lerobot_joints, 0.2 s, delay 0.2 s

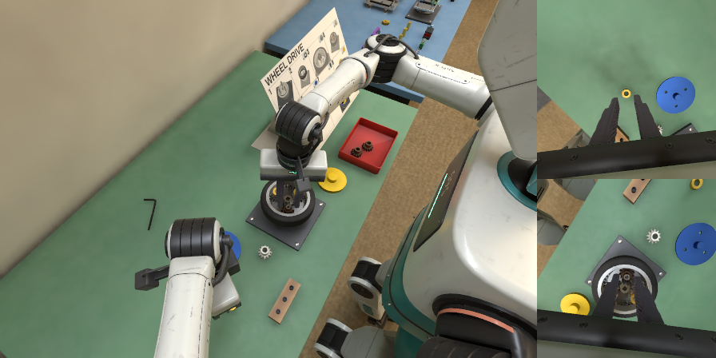R joints 89 9 -84 96 -91 96 -35, 396 28 105, 0 0 -100, 84 54 0, 28. L joints 122 61 -123 119 -79 79 114, 391 284 107, 0 0 -100, 89 -46 0, 29. Torso joints 335. Base. Camera 229 361 730, 32 -47 -82, -83 -56 0
{"right_j1.pos": 88.8, "right_j2.pos": 8.8, "right_j3.pos": -84.3, "right_j4.pos": 95.9, "right_j5.pos": -90.8, "right_j6.pos": 95.8, "right_j7.pos": -35.4, "right_grip.pos": 22, "left_j1.pos": 122.4, "left_j2.pos": 61.3, "left_j3.pos": -123.3, "left_j4.pos": 118.8, "left_j5.pos": -78.8, "left_j6.pos": 79.3, "left_j7.pos": 114.4, "left_grip.pos": 22, "t1.pos": 334.8, "forward.pos": 0.0, "left.pos": 0.0, "turn_left.pos": 0.0}

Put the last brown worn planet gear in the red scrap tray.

{"right_j1.pos": 86.7, "right_j2.pos": 8.9, "right_j3.pos": -86.2, "right_j4.pos": 96.1, "right_j5.pos": -93.2, "right_j6.pos": 93.7, "right_j7.pos": -35.4, "right_grip.pos": 21, "left_j1.pos": 122.4, "left_j2.pos": 61.3, "left_j3.pos": -123.3, "left_j4.pos": 118.8, "left_j5.pos": -78.7, "left_j6.pos": 79.2, "left_j7.pos": 114.4, "left_grip.pos": 22, "t1.pos": 334.8, "forward.pos": 0.0, "left.pos": 0.0, "turn_left.pos": 0.0}
